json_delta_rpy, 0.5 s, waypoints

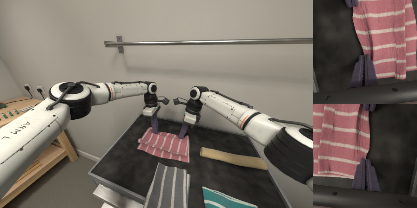R 603 2 976, -2 19 -98, 100 -8 -4, 2. L 605 147 976, -4 -14 -99, -100 8 3, 2. Base. Head 15 28. Camera 157 23 1399, 85 23 -47, 26 -97 0

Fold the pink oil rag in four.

{"right": {"position": {"x": -3.1, "y": 0.6, "z": -2.0}, "rotation": {"roll": 0.0, "pitch": 0.2, "yaw": 0.0}}, "left": {"position": {"x": -2.8, "y": 1.3, "z": -2.1}, "rotation": {"roll": -0.1, "pitch": -0.1, "yaw": 0.0}}, "base": {"forward": 0.0, "left": -0.1, "turn_left": 0.0}}
